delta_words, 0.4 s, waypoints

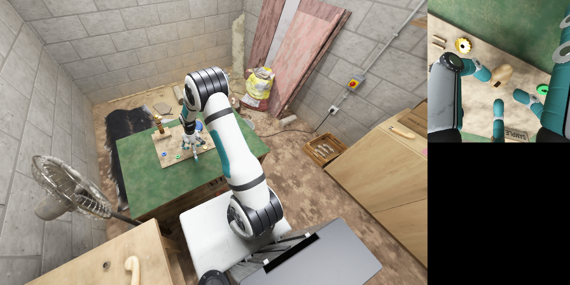R -134 836 577, 0 100 0, -100 0 2, 46, tips 0 -31 132, 113 -37 129, 18 25 132, -18 25 133, -113 -37 129. Base. Camera 894, 0 81 59, 100 0 0

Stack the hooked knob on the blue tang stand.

R right 1 down 19 near 1 ccw 1 open 1t500500500i500500500m500500500r500500500l500499500 B500500500
